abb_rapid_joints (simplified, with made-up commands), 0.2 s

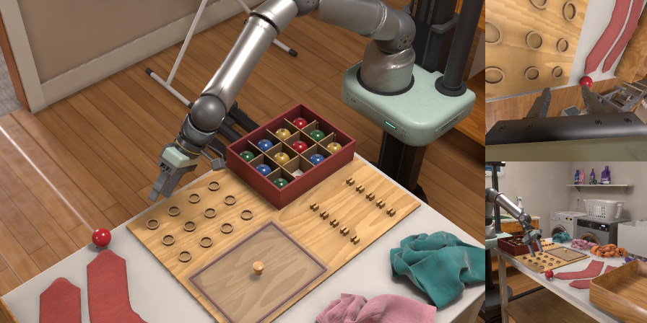R joints 15 52 28 71 -50 27 -74, 825 -9 91, 64 -4 -77, 74 30 60, 54. Torso joints 433. Base. Camera 1362 921 1275, -45 -53 -72, -76 65 -1
MoveAbsJ [15.3,51.6,27.8,70.6,-49.7,27.4,-73.6], v10, fine, tool0;
g_MoveTo 53.6;
Set_torso [432.9];
Set_base [0.0,0.0,0.0];

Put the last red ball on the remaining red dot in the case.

MoveAbsJ [15.3,55.6,29.5,64.9,-52.2,28.3,-82.8], v150, fine, tool0;
